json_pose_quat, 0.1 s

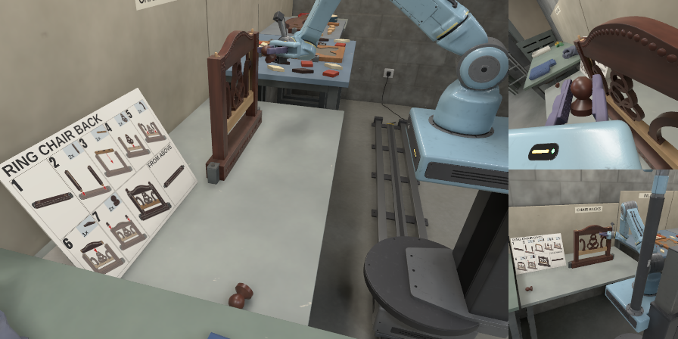R 645 -2 318, 52 85 8, 85 -52 -9, 29. Base. Camera 386 1045 573, 22 -82 -53, -96 -27 1
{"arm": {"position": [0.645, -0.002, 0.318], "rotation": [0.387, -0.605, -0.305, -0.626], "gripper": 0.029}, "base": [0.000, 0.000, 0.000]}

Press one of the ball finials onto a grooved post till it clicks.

{"arm": {"position": [0.656, -0.049, 0.348], "rotation": [0.413, -0.541, -0.283, -0.675], "gripper": 0.000}}
